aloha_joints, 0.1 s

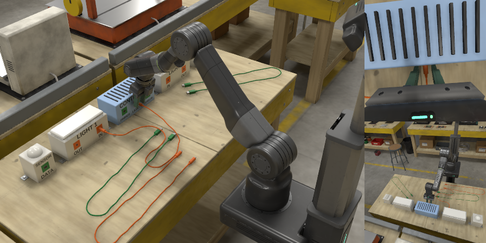R joints 6 57 60 3 47 -8, 741 -134 919, 28 0 -96, 1 -100 0, 30. Torso joints 488. Base. Camera -352 975 1987, 49 -63 -61, -80 -60 -2
[0.110, 0.990, 1.056, 0.045, 0.816, -0.142, 0.28, 0.488, 0.000, 0.000, 0.000]

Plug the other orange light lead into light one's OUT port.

[0.112, 0.966, 1.068, 0.046, 0.826, -0.144, 0.28, 0.488, 0.000, 0.000, 0.000]
